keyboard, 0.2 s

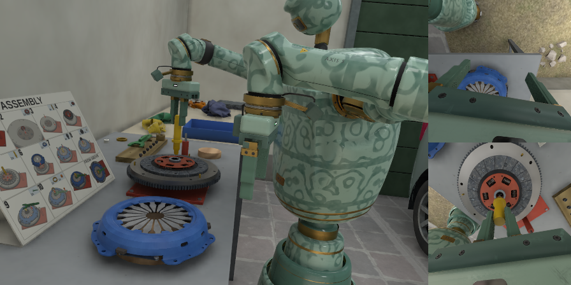R -93 180 1013, 0 100 0, -82 0 57, 21. L 89 197 572, 0 100 0, -32 0 -95, 110. Base. Camera 386, 2 23 97, 100 -9 0

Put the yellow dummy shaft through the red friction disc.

R> f2 x21
